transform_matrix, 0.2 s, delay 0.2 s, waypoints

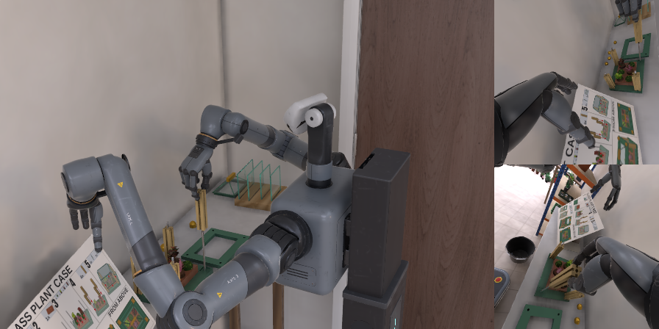R 411 13 277, 0 1 -100, 20 98 1, 8, tips 16 28 123, 25 61 125, 6 45 64, -14 43 57. L 450 399 333, 1 -1 -100, -76 64 -1, 96, tips 17 13 122, 29 -106 123, 6 -107 125, -18 -107 121. Camera -452 1290 1015, 44 -81 -39, -88 -47 -3
right matrix: -0.981 0.196 -0.004 0.411 0.196 0.980 0.010 0.013 0.006 0.009 -1.000 0.277; gripper: 0.008; thumb: 0.016 0.028 0.123; index: 0.025 0.061 0.125; middle: 0.006 0.045 0.064; ring: -0.014 0.043 0.057
left matrix: -0.645 -0.765 0.007 0.450 -0.765 0.645 -0.006 0.399 0.000 -0.010 -1.000 0.333; gripper: 0.096; thumb: 0.017 0.013 0.122; index: 0.029 -0.106 0.123; middle: 0.006 -0.107 0.125; ring: -0.018 -0.107 0.121

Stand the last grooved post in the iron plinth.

right matrix: -0.981 0.194 -0.002 0.412 0.194 0.981 0.009 0.013 0.003 0.009 -1.000 0.268; gripper: 0.000; thumb: 0.020 0.044 0.119; index: 0.024 0.046 0.119; middle: 0.006 0.044 0.065; ring: -0.013 0.043 0.056
left matrix: -0.640 -0.768 0.004 0.450 -0.768 0.640 -0.008 0.400 0.004 -0.008 -1.000 0.333
